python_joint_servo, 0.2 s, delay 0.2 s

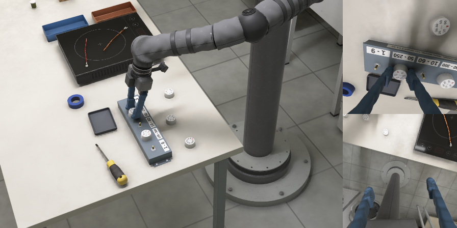R joints 115 34 -79 125 -100 120 -133, 327 -94 345, 0 0 -100, 11 -99 0, 124. L joints 88 4 -107 54 -110 73 -164, 704 -3 54, 25 -8 -97, 27 96 -1, 32. Camera 1427 1086 1327, -45 -55 -71, -75 66 -4
right.servo_j([2.002, 0.602, -1.381, 2.184, -1.744, 2.103, -2.321])
right.gripper.move(0.124)
left.servo_j([1.541, 0.076, -1.870, 0.945, -1.925, 1.282, -2.860])
left.gripper.move(0.032)

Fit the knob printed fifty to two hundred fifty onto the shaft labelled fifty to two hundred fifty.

left.servo_j([1.543, 0.076, -1.870, 0.945, -1.924, 1.285, -2.862])
left.gripper.move(0.052)
